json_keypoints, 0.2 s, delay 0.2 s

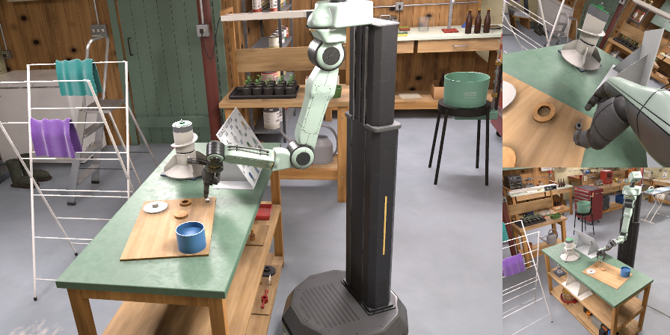R 555 -190 65, 20 -6 -98, -29 -96 0, 33, tips 19 20 149, 20 92 150, 8 52 90, -13 48 80. Base. Camera 888 1737 982, -25 -89 -39, -95 30 -7
{"arm": {"points": [531.6, -182.8, 182.3, 563.2, -164.8, 64.8, 547.5, -215.8, 64.9], "thumb": [19.4, 19.8, 148.8], "index": [19.8, 92.1, 150.0], "middle": [7.9, 52.4, 89.7], "ring": [-13.3, 48.2, 80.0]}, "base": [0.0, 0.0, 0.000]}

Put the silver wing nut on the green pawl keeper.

{"arm": {"points": [530.9, -183.4, 176.9, 562.5, -165.0, 59.6, 546.8, -216.2, 59.5], "thumb": [19.5, 19.8, 148.8], "index": [19.8, 92.3, 150.1], "middle": [7.6, 52.5, 89.5], "ring": [-12.9, 48.2, 79.6]}, "base": [0.1, 0.0, 0.000]}
